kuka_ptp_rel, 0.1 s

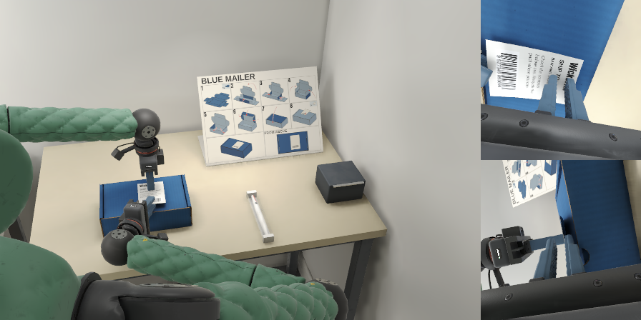R joints 42 34 -75 114 -32 -86 -7, 764 -79 944, 97 -20 -15, -17 -4 -99, 13. L joints 86 16 -102 78 88 -76 -13, 858 -63 937, 0 1 -100, 97 23 0, 13. Torso joints 774. Base. Camera -293 -334 1880, 81 0 -59, 2 -100 2

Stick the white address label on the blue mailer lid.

R: PTP_REL {A1 -0.19, A2 0.78, A3 -0.25, A4 1.53, A5 -0.12, A6 -0.80, A7 -0.11}
L: PTP_REL {A1 0.06, A2 0.02, A3 0.03, A4 0.03, A5 0.04, A6 -0.05, A7 0.00}
L: GRIP(13.4)
SET_torso({t1 -1.0})
